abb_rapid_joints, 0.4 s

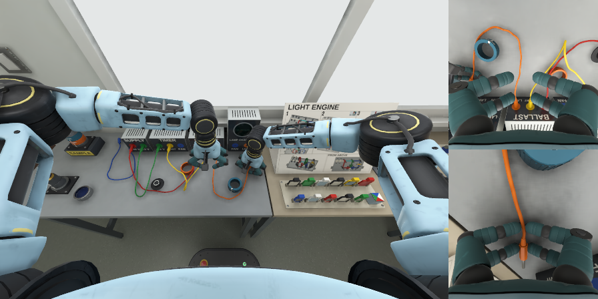R joints 89 26 -120 88 89 -59 2, 476 -115 -9, 1 0 -100, 50 87 1, 4, tips 19 -10 108, 19 11 108, -19 13 108, -19 -13 108. L joints 103 26 -110 105 97 -73 -13, 420 53 126, 0 0 -100, 0 100 0, 23, tips 19 20 109, 19 -20 109, -19 -20 109, -19 19 109. Torso joints 679. Base. Head 0 52. Camera 127 0 592, 62 0 -79, 0 -100 0
T_ROB_R: MoveAbsJ [88.6,26.1,-119.9,87.9,89.2,-59.0,2.2], vmax, fine, tool0;
T_ROB_R: g_MoveTo 4.4;
T_ROB_R: Set_thumb [18.6,-9.9,107.6];
T_ROB_R: Set_index [18.6,10.8,107.6];
T_ROB_R: Set_middle [-18.6,13.1,107.8];
T_ROB_R: Set_ring [-18.6,-13.2,107.6];
T_ROB_L: MoveAbsJ [102.5,25.5,-110.5,105.4,97.2,-72.8,-13.1], vmax, fine, tool0;
T_ROB_L: g_MoveTo 23.3;
T_ROB_L: Set_thumb [18.6,19.6,109.2];
T_ROB_L: Set_index [18.6,-19.9,108.9];
T_ROB_L: Set_middle [-18.6,-19.7,109.2];
T_ROB_L: Set_ring [-18.6,19.4,109.2];
Set_torso [678.6];
Set_base [0.0,0.0,0.0];
Set_head [-0.1,51.9];

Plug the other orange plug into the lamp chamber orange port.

T_ROB_R: MoveAbsJ [87.9,25.8,-120.2,87.2,89.1,-58.6,1.9], vmax, fine, tool0;
T_ROB_R: g_MoveTo 0.1;
T_ROB_R: Set_thumb [18.7,-6.0,107.1];
T_ROB_R: Set_index [18.6,6.1,106.1];
T_ROB_R: Set_middle [-18.6,10.2,105.8];
T_ROB_R: Set_ring [-18.6,-10.4,105.7];
T_ROB_L: MoveAbsJ [102.5,25.4,-110.4,105.2,97.4,-72.9,-13.3], vmax, fine, tool0;
T_ROB_L: g_MoveTo 23.1;
T_ROB_L: Set_thumb [18.6,19.6,109.3];
T_ROB_L: Set_index [18.6,-20.2,109.1];
T_ROB_L: Set_middle [-18.6,-20.3,109.4];
T_ROB_L: Set_ring [-18.6,19.8,109.3];
Set_head [-0.2,51.9];
